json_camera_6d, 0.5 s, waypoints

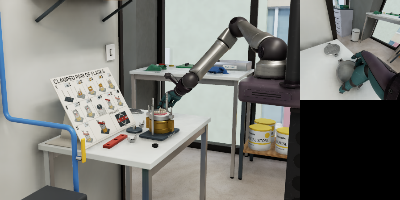R 55 48 1970, -53 84 11, -14 -21 97, 72, tips 15 -13 123, 15 106 124, 6 43 74, -10 40 66, -21 39 60. Camera 482, 0 -98 -20
{"arm": {"position": [0.055, 0.048, 1.970], "rotation": [-0.837, -0.495, -0.233, -0.143, -0.214, 0.966], "gripper": 0.072, "thumb": [0.015, -0.013, 0.123], "index": [0.015, 0.106, 0.124], "middle": [0.006, 0.043, 0.074], "ring": [-0.010, 0.040, 0.066], "little": [-0.021, 0.039, 0.060]}}

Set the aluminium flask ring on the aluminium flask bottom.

{"arm": {"position": [0.056, 0.060, 1.972], "rotation": [-0.837, -0.495, -0.233, -0.142, -0.215, 0.966], "gripper": 0.072, "thumb": [0.015, -0.013, 0.123], "index": [0.015, 0.106, 0.123], "middle": [0.006, 0.044, 0.074], "ring": [-0.010, 0.040, 0.066], "little": [-0.021, 0.039, 0.060]}}
